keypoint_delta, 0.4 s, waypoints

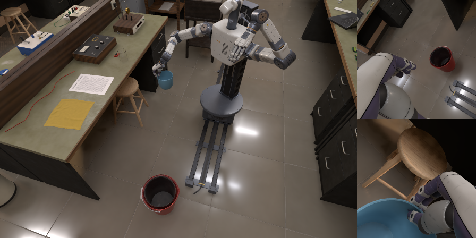R -217 1258 1561, 6 100 -1, -99 7 9, 0, tips 16 42 124, 23 53 125, 7 50 125, -10 43 56, -22 41 51. L 329 723 1074, 0 100 0, 76 0 65, 96, tips 15 12 123, 21 -106 124, 4 -106 125, -13 -107 122, -28 -104 102. Base. Camera 1873, -2 77 64, 100 2 0

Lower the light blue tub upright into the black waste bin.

R500500499500499501500499501t502537478i496483492m497482488r500500500l501500501 L500501498501499502501500502 B555535538
